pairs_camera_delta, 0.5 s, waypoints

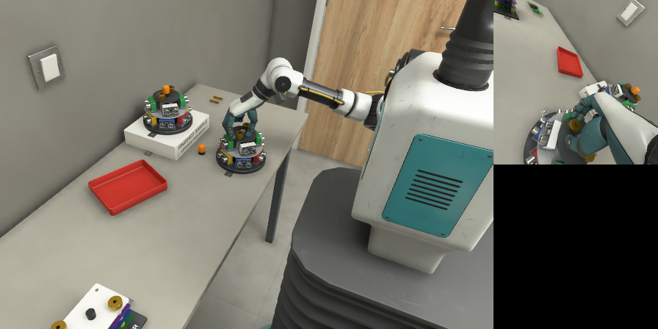R -20 -96 1109, -7 77 63, -98 5 -17, 32, tips 15 23 124, 23 70 125, 6 70 125, -10 40 66, -22 39 59. Base. Camera 737, 7 -78 -63

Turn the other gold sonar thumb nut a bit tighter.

position x=-1 y=-1 z=-1 rotation rx=+0.1 ry=-4.7 rz=-2.9 grip=-1 thumb thumb_x=+0 thumb_y=+0 thumb_z=+0 index index_x=+1 index_y=-1 index_z=+0 middle middle_x=+0 middle_y=+0 middle_z=+0 ring ring_x=+0 ring_y=+0 ring_z=+0 little little_x=+0 little_y=+0 little_z=+0 | base forward=+0 left=+0 turn_left=+0.0
